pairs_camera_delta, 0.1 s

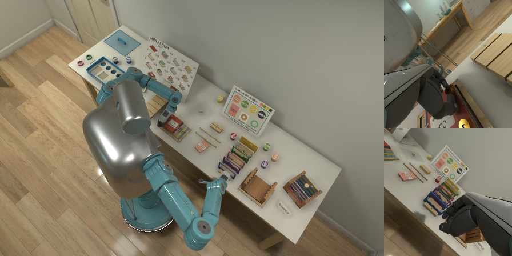R 158 290 1519, -1 49 87, 61 -69 39, 11, tips 15 33 125, 22 60 126, 4 60 125. L -177 -27 1855, -1 48 87, 66 -65 37, 9, tips 18 -29 106, 18 -64 108, 6 -43 73. Base. Camera 2438, 1 -49 -87

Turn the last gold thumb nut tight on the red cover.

R: position x=+0 y=+0 z=+0 grip=+1 thumb thumb_x=+0 thumb_y=-1 thumb_z=+0 index index_x=+0 index_y=+0 index_z=+0 middle middle_x=+0 middle_y=+0 middle_z=+0 | L: position x=+0 y=-1 z=+0 rotation rx=+0.3 ry=-13.2 rz=-23.6 grip=+1 thumb thumb_x=+0 thumb_y=+1 thumb_z=+0 middle middle_x=+0 middle_y=+0 middle_z=+1
